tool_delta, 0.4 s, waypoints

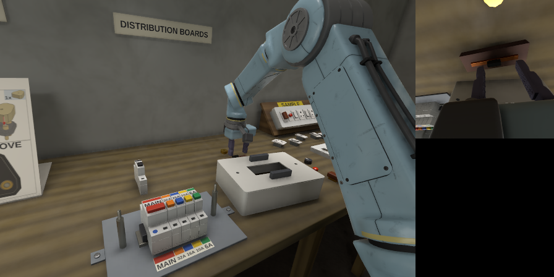R 99 283 637, -1 100 0, 87 0 49, 50. Camera 333, 2 35 94, 100 -6 0

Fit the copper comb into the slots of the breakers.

R501505514500500500500
